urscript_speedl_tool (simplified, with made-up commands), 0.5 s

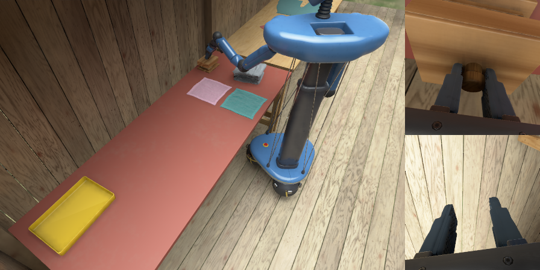R 987 1321 1830, 6 99 15, -95 1 32, 44. L 6 1149 1991, -34 91 25, -59 0 -81, 29. Base. Camera 2055, -2 73 69, 100 3 0

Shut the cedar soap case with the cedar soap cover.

right: speedl(in_tool([0.000, 0.000, 0.000, 0.00, 0.00, 0.00]), a=5)
right: rq_move(135)
left: speedl(in_tool([-0.001, -0.015, 0.004, 0.00, 0.00, 0.00]), a=5)
left: rq_move(255)
set_base([0.000, 0.000, 0.000])
